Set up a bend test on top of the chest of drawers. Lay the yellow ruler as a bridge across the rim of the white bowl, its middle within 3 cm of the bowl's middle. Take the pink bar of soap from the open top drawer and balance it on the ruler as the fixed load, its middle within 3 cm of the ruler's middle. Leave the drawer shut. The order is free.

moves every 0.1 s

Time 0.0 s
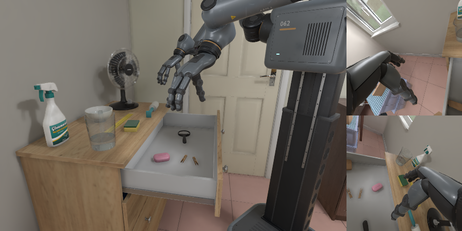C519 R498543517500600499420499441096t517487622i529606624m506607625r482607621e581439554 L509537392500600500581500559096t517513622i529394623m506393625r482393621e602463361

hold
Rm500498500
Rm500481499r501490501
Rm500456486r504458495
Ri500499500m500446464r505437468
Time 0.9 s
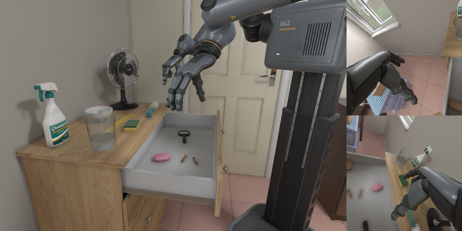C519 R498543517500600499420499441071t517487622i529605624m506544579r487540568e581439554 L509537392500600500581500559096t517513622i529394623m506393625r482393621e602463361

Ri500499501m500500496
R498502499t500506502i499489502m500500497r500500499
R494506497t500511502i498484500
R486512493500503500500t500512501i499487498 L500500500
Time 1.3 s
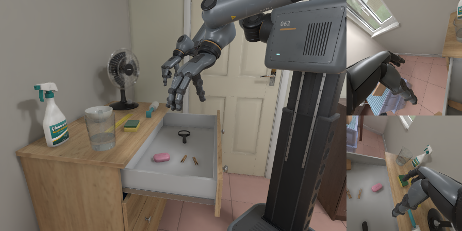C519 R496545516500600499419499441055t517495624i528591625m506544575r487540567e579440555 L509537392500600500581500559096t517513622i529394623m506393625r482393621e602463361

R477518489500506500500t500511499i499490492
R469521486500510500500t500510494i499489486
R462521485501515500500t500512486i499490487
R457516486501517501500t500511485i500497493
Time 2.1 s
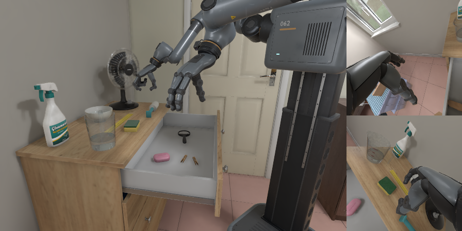C519 R463553507500600500402500480026t517516611i526574609m506544574r487540566e552455550 L509537392500600500581500559096t517513622i529394623m506393625r482393621e602463361

R457475500501518501500t501508495i500495498m500500497r500500497
R460470501501518501500t500499498i500502500m500500501r500500501
R462467502501518500500m500500502
R464465503501518501500
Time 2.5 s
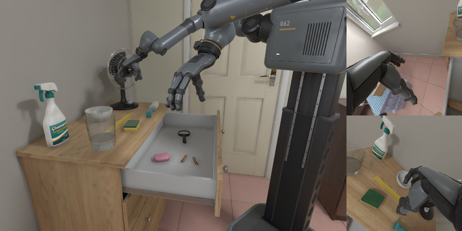C519 R443539509501600500401501511026t517517607i527576609m506544575r487540566e545464549 L509537392500600500581500559096t517513622i529394623m506393625r482393621e602463361

R465464504501518501500e482517487
R468465504501516501500
R471466504501511501500
R479475504501506500500
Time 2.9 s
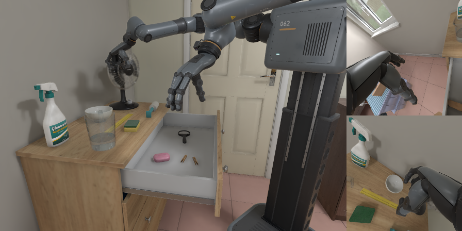C519 R430525511500600500405500531028t517516607i527577609m506544575r487540567e538471543 L509537392500600500581500559096t517513622i529394623m506393625r482393621e602463361

R487483502500503500500
R494491501
hold
hold
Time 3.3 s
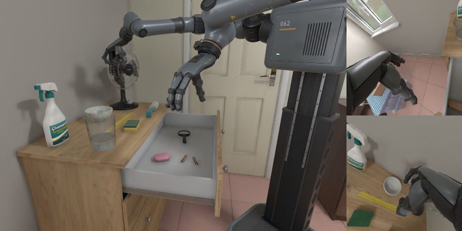C519 R428521511501600500405501532028t517516607i527577609m506544575r487540567e535473540 L509537392500600500581500559096t517513622i529394623m506393625r482393621e602463361

hold
hold
R500501500 L500501500
R500504500e500505500 L500504500e500504500
R500509500e500510500 L501509500e500509500
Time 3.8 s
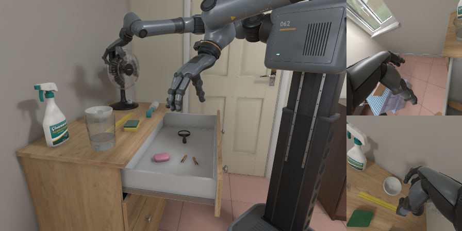C519 R428522511500600500405500532028t517516607i527577609m506544575r487540567e535474540 L509538392500600500581500559096t517513622i529394623m506393625r482393621e602464361

R500514500e500514500 L501514500e500514500
R500517500e500517500 L500517500e500518500
R500521500e500520500 L500521500e500521500
R500524500e500522500 L500525500e499523500
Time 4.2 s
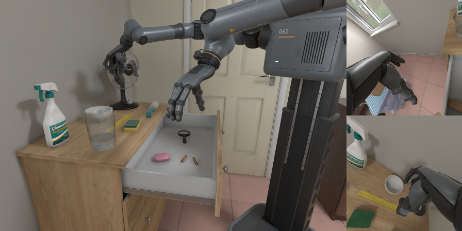C519 R428530511500600500405500532028t517516607i527577609m506544575r487540567e535481540 L509546392500600500581500559096t517513622i529394623m506393625r482393621e602471361

R501524500e500521500 L500525500e499522500
R501521500e500519500 L500520500e500519500
R500519500e500520500 L500518500e500519500
R500517500e500519500 L500517500e500518500
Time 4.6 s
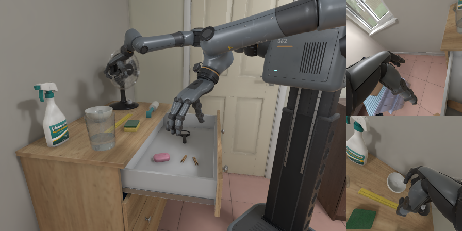C519 R428540511500600500405500532028t517516607i527577609m506544575r487540567e535490540 L509556392500600500581500559096t517513622i529394623m506393625r482393621e602480361

R501518500e500518500 L501518500e500518500
R500519500e500519500 L501519500e500519500
R500519500e500519500 L500519500e500519500
R500518500e500518500 L500518500e500518500
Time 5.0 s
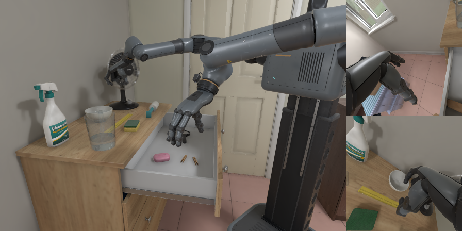C519 R428548511500600500405500532028t517516607i527577609m506544575r487540567e535499540 L509564392500600500581500559096t517513622i529394623m506393625r482393621e602489361

R501518500e500518500 L500518500e500518500
R501518500e500518500 L500518500e500519500
R500518500e500519500 L500518500e500519500
R500518500e500519500 L501519500e500519500
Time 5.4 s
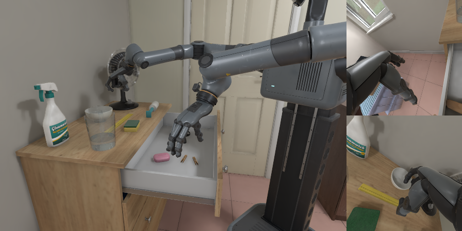C519 R428557511500600500405500532028t517516607i527577609m506544575r487540567e535507540 L509572392500600500581500559096t517513622i529394623m506393625r482393621e602497361

R500518500e500519500 L500518500e500518500
R500517500e500518500 L500517500e500518500
R501518500e500518500 L500517500e500518500
R500517500e500518500 L501518500e500518500
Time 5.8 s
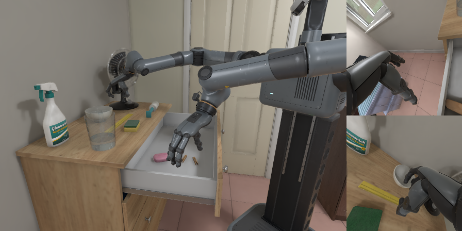C519 R428565511500600500405500532028t517516607i527577609m506544575r487540567e535515540 L509581392500600500581500559096t517513622i529394623m506393625r482393621e602505361

R500516500e500518500 L500517500e500517500
R500516500e500517500 L500516500e500517500
R501518500e500517500 L500517500e500518500
R500519500e500518500 L501519500e500519500
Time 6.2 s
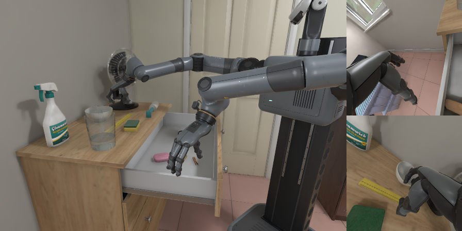C519 R428572511500600500405500532028t517516607i527577609m506544575r487540567e535523540 L509588392500600500581500559096t517513622i529394623m506393625r482393621e602513361

R500519500e500519500 L501520500e500519500
R500518500e500519500 L500519500e500518500
R501517500e500517500 L500516500e500517500
R501517500e500518500 L500517500e500518500
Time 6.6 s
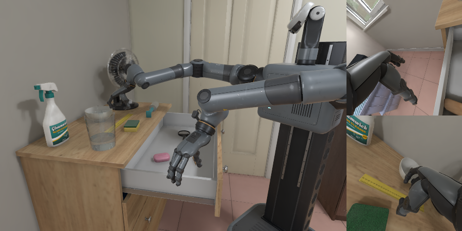C519 R428581511500600500405500532028t517516607i527577609m506544575r487540567e535531540 L509596392500600500581500559096t517513622i529394623m506393625r482393621e602521361

R500515500e500518500 L500516500e501518500
R500513500e500518500 L500513500e501516500
R500508500e500512500 L500508500e501511499
hold
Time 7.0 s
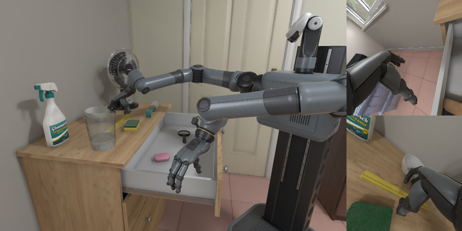C519 R428586511500600500405500532028t517516607i527577609m506544575r487540567e535538540 L509602392500600500581500559096t517513622i529394623m506393625r482393621e602528361

L501501499
hold
hold
hold
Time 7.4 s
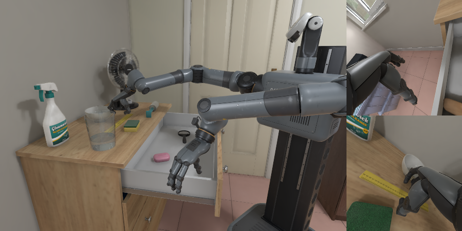C519 R428586511500600500405500532028t517516607i527577609m506544575r487540567e535538540 L509602392500600500581500559096t517513622i529394623m506393625r482393621e602528361

R497503498
R493505496
R489509494
R487513494501501501500
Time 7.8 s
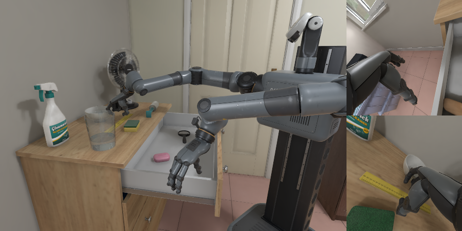C519 R425588510501600500405501532028t517516607i527577609m506544575r487540567e533541537 L509602392500600500581500559096t517513622i529394623m506393625r482393621e602528361

R489518496
R493520499500501500500
R498520503
R501518506
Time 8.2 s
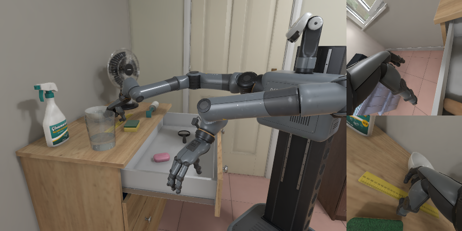C519 R421597509500600500406500534028t517516607i527577609m506544575r487540567e530546534 L509602392500600500581500559096t517513622i529394623m506393625r482393621e602528361

R502513507
R502508506
R502505505
R501504504
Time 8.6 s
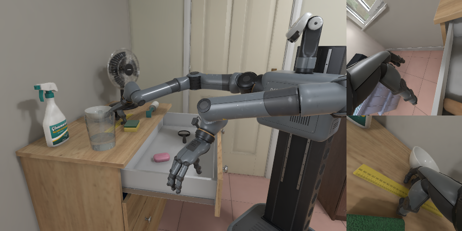C519 R422601512500600500406500534028t517516607i527577609m506544575r487540567e531547535 L509602392500600500581500559096t517513622i529394623m506393625r482393621e602528361

hold
R501502501
hold
hold
Rt500503500i500498501
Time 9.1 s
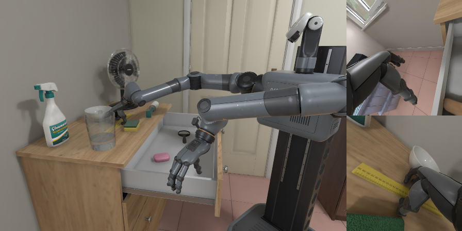C519 R422602513500600500406500533028t517516607i527577608m506544575r487540567e531547536 L509602392500600500581500559096t517513622i529394623m506393625r482393621e602528361

Rt500505500i500495500
hold
Rt500504500i500495500
R500501500i500496501
